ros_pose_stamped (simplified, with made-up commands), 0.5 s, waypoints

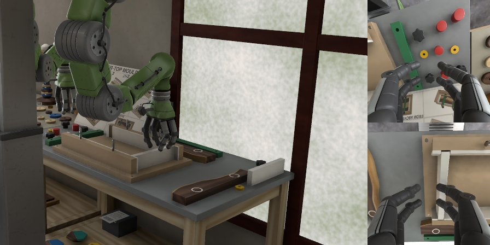R 361 -126 879, 1 0 -100, -1 100 0, 30, tips 19 -23 147, 18 23 147, -18 23 147, -18 -23 147. L 379 432 891, 0 -1 -100, 26 97 -1, 34, tips 18 25 146, 18 -25 147, -18 -25 147, -18 25 147. Base. Camera -701 -1203 1333, 72 66 -24, 68 -73 4
right_pose: {position: {x: 0.3614, y: -0.1262, z: 0.8788}, orientation: {x: -0.005, y: 1.000, z: 0.001, w: 0.004}}
right_gripper: {position: 0.0305}
right_thumb: {thumb_x: 0.0186, thumb_y: -0.0232, thumb_z: 0.1466}
right_index: {index_x: 0.0184, index_y: 0.0233, index_z: 0.1467}
right_middle: {middle_x: -0.0184, middle_y: 0.0235, middle_z: 0.1470}
right_ring: {ring_x: -0.0184, ring_y: -0.0231, ring_z: 0.1467}
left_pose: {position: {x: 0.3795, y: 0.4324, z: 0.8914}, orientation: {x: 0.130, y: 0.992, z: -0.004, w: 0.002}}
left_gripper: {position: 0.0338}
left_thumb: {thumb_x: 0.0184, thumb_y: 0.0251, thumb_z: 0.1464}
left_index: {index_x: 0.0184, index_y: -0.0247, index_z: 0.1468}
left_middle: {middle_x: -0.0184, middle_y: -0.0247, middle_z: 0.1468}
left_ring: {ring_x: -0.0184, ring_y: 0.0248, ring_z: 0.1468}
base: {forward: 0.0000, left: 0.0000, turn_left: 0.000}

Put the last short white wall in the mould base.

right_pose: {position: {x: 0.3724, y: -0.1412, z: 0.8770}, orientation: {x: -0.005, y: 1.000, z: 0.003, w: 0.003}}
right_gripper: {position: 0.0302}
right_index: {index_x: 0.0184, index_y: 0.0233, index_z: 0.1468}
right_middle: {middle_x: -0.0184, middle_y: 0.0230, middle_z: 0.1460}
right_ring: {ring_x: -0.0184, ring_y: -0.0229, ring_z: 0.1460}
left_pose: {position: {x: 0.3795, y: 0.4313, z: 0.8918}, orientation: {x: 0.134, y: 0.991, z: -0.003, w: 0.002}}
left_gripper: {position: 0.0342}
left_thumb: {thumb_x: 0.0184, thumb_y: 0.0253, thumb_z: 0.1468}
left_index: {index_x: 0.0184, index_y: -0.0250, index_z: 0.1469}
left_middle: {middle_x: -0.0184, middle_y: -0.0250, middle_z: 0.1469}
left_ring: {ring_x: -0.0184, ring_y: 0.0251, ring_z: 0.1468}
base: {forward: 0.0002, left: -0.0011, turn_left: 0.000}
